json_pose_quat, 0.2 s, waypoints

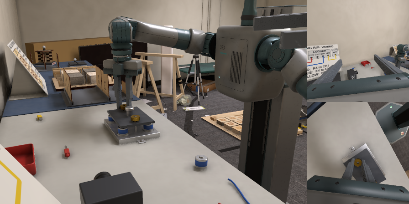R 594 16 73, 0 0 -100, -76 65 0, 27. L 482 569 353, 90 -42 -7, -41 -90 15, 128. Base. Camera 842 933 371, -35 -89 -29, -93 37 -1
{"right": {"position": [0.594, 0.016, 0.073], "rotation": [0.000, 0.416, -0.910, -0.002], "gripper": 0.027}, "left": {"position": [0.482, 0.569, 0.353], "rotation": [0.198, 0.724, -0.104, 0.652], "gripper": 0.128}, "base": [0.000, 0.000, 0.000]}

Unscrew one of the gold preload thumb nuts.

{"right": {"position": [0.594, 0.015, 0.072], "rotation": [0.001, 0.449, -0.893, -0.001], "gripper": 0.021}, "left": {"rotation": [0.198, 0.724, -0.105, 0.652]}}
